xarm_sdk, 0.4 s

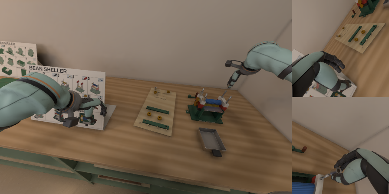R 493 -579 216, 0 0 -100, 61 -79 0, 10, tips 13 27 105, 20 50 105, 5 50 105. L 459 84 162, 0 0 -100, -76 65 0, 30, tips 12 -18 105, 20 -61 105, 5 -61 105. Base. Camera 173 -24 476, 75 -22 -63, -24 -97 4
right.set_servo_cartesian([493.1, -579.3, 216.1, 180.0, -0.3, 37.9])
right.set_gripper_position(108)
right.move_thumb(13.1, 27.0, 104.8)
right.move_index(20.4, 49.8, 105.4)
right.move_middle(5.4, 49.8, 105.1)
left.set_servo_cartesian([459.0, 84.1, 162.2, -180.0, 0.0, -130.2])
left.set_gripper_position(318)
left.move_thumb(12.2, -17.9, 104.8)
left.move_index(20.4, -60.8, 105.1)
left.move_middle(5.1, -60.6, 105.4)
base.move(0.0, 0.0, 0.0)

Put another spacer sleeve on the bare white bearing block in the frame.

right.set_servo_cartesian([492.3, -578.4, 201.1, 180.5, 0.0, 37.9])
right.set_gripper_position(0)
right.move_thumb(14.4, 35.8, 102.5)
right.move_index(19.3, 45.5, 104.2)
right.move_middle(5.1, 45.9, 104.1)
left.set_servo_cartesian([459.1, 84.1, 162.1, -179.9, -0.1, -130.2])
left.set_gripper_position(315)
left.move_thumb(12.3, -18.6, 104.8)
left.move_middle(5.0, -60.1, 105.4)
